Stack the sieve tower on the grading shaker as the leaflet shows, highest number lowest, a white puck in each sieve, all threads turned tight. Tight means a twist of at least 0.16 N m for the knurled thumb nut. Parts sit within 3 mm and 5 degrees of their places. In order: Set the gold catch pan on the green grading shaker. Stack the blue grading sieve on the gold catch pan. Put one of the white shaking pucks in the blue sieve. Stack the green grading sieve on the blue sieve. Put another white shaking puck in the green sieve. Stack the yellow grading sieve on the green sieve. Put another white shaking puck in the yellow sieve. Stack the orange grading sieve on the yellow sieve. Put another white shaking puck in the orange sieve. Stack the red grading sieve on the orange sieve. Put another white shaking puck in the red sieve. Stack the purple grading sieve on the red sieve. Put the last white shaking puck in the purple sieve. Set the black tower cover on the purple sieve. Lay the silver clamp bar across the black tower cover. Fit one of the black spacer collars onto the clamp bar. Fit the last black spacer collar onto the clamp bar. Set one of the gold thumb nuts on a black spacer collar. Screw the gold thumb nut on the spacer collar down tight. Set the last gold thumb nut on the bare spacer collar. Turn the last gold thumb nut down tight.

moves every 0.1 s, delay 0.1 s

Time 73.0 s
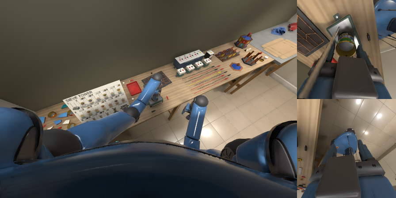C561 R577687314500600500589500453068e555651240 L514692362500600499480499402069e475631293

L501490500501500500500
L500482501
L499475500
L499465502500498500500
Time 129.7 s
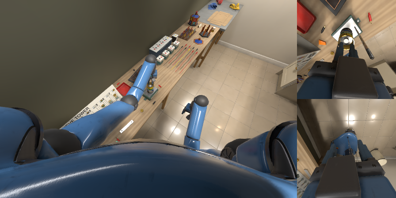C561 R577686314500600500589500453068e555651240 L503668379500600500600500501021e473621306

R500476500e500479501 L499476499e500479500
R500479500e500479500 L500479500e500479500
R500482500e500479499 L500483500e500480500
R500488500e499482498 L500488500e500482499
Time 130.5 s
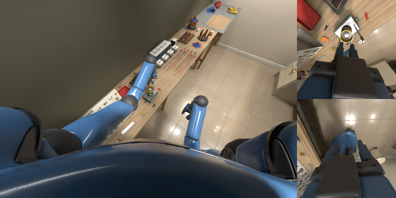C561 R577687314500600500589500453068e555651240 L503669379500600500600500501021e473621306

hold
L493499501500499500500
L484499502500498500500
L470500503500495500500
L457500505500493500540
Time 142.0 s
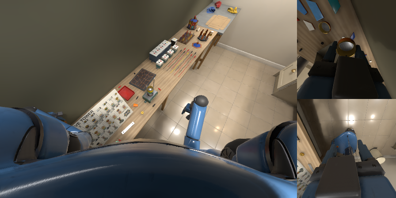C561 R577687314500600500589500453068e555651240 L342681295500600500485500599057e411642260

L536489553500519499500
L537493553500519499500
L540496552501520500500
L541498550501520500500
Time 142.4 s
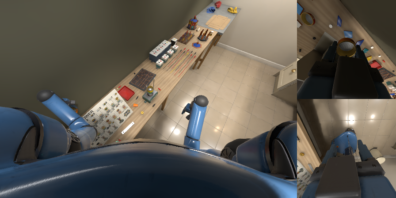C561 R577687314500600500589500453068e555651240 L360677321500600499518501598057e417641271

L542498549500520499500
L543498549500520499500
L543496549501520500500
L543493548501520500500
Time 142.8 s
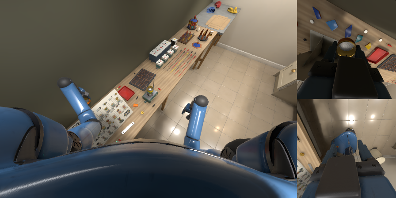C561 R577687314500600500589500453068e555651240 L376677340500600499543501590057e421640278

L542490548500519500500
L543489547500517500500
L544488545501517499500
L546489543501517499500
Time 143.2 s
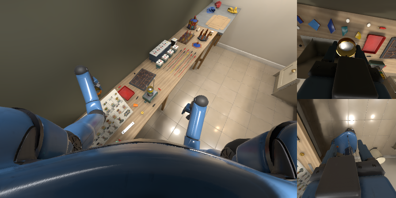C561 R577687314500600500589500453068e555651240 L398672364500600499569501572057e427634293

L549491540500516500500
L552495537500515500500
L555499533501515500500
L557503529501514499500
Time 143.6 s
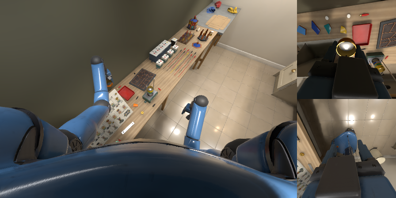C561 R577687314500600500589500453068e555651240 L421670381499600499585501553057e435627304

L560505523500514499500
L561507518500513500500
L562508512501513500500
L563508506501513499500
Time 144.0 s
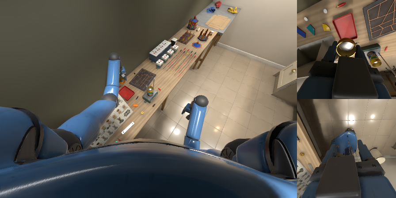C561 R577687314500600500589500453068e555651240 L448673389499600499594501535057e447622310

L563507500500512499500
L564506495500511500500
L563505490501511500500
L562505486500511499500
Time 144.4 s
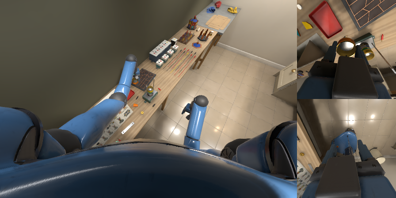C561 R577687314500600500589500453068e555651240 L476676388499600500598501517057e460621309

L560505484500510499500
L555505483500509500500
L542508485500507500500
L528509489500505499500
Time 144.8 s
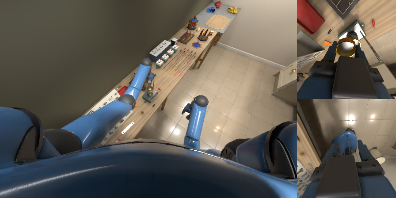C561 R577687314500600500589500453068e554651240 L497679382499600500600501505057e469621307

L514508494
L504506498
L500505500500500500500
L499505500
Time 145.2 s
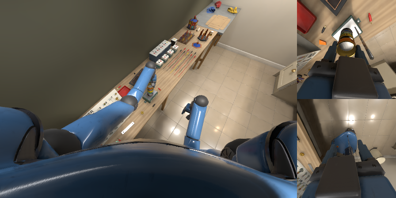C561 R577687314500600500589500453068e555651240 L503683380500600500600500502057e473621306

L499505500
L500504500
hold
L500500500
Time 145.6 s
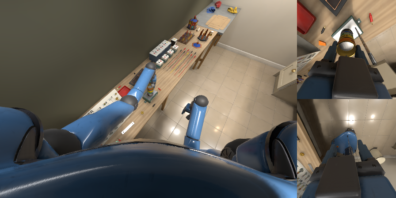C561 R577687314500600500589500453068e555651240 L503684380500600500600500502057e472621306

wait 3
L500500498
L501501497
L501502498
L500503499
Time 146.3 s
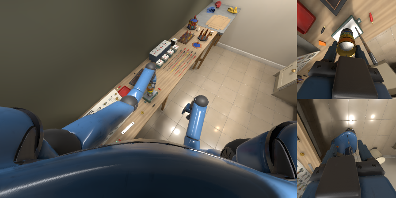C561 R577687314500600500589500453068e555651240 L503685379500600500600500502057e472622305

L500504500
L500504500
L500503500
L500503499
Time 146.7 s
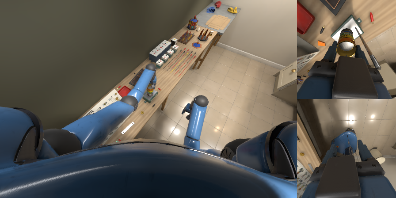C561 R577687314500600500589500453068e555651240 L503687379500600500600500502057e473621306

L500502499
hold
hold
L500500500500500500511
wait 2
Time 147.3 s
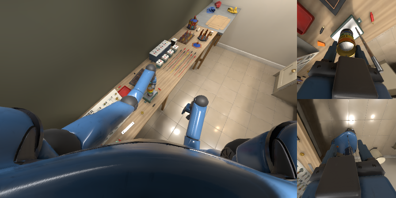C561 R577687314500600500589500453068e555651240 L503687379500600500600500502057e472622306

hold
hold
hold
L500498500
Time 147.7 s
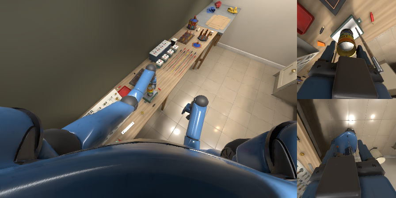C561 R577687314500600500589500453068e554651240 L503688379500600500600500502068e472621306

L500492500
L498485500
L495481499500499500500
L488481500500497500500
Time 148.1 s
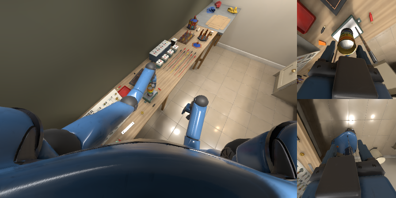C561 R577687314500600500589500453068e554651240 L502682379500600500600500502068e472622305

L473485500500494500500
L457492500500490500466
L445500500500488500500
L440507500500486500500
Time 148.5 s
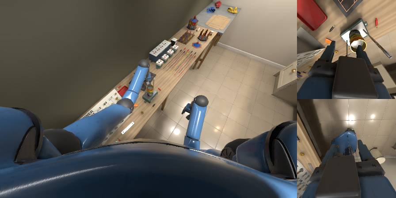C561 R577687314500600500589500453068e554651240 L488678379500600500599500513068e466626303

L439512500499485500500
L443514500500486501500
L450513501500488501500
L460511500500491500500
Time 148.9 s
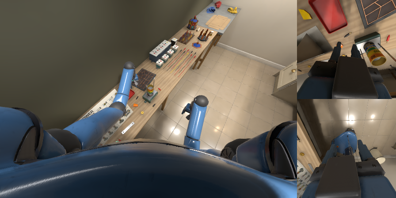C561 R577687314500600500589500453068e555651240 L461684379500600500593500536034e452631300

L474507500500494500500
L486503500500497501500
L494501500
hold
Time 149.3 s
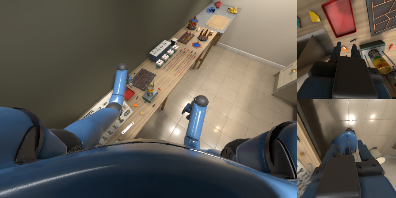C561 R577687314500600500589500453068e555651240 L452686379500600500591500541034e449632299

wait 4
L500499499
hold
hold
hold
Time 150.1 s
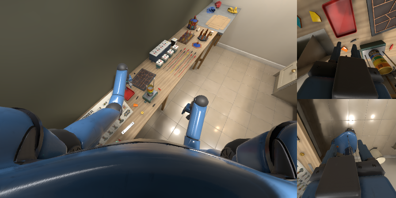C561 R577687314500600500589500453068e555651240 L453686379500600500591500541034e449632299

B502499500
B505497500
L500500501500499500500 B508494500
B512491500
L502500501500500500500 B515488500
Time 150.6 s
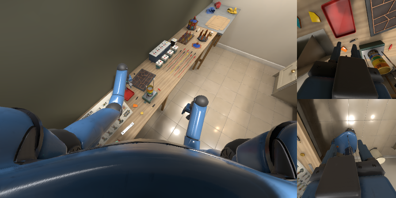C561 R577686314500600500589500453068e555651241 L453686379500600500591500542034e450632300

L502500501 B519486500
B521485500
B524483500
B527481500
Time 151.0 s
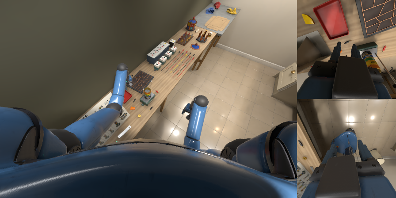C561 R577687314500600500589500453068e554651240 L452686379500600500591500542034e449632299

B530479500
B531477500
B532476499
B534475499
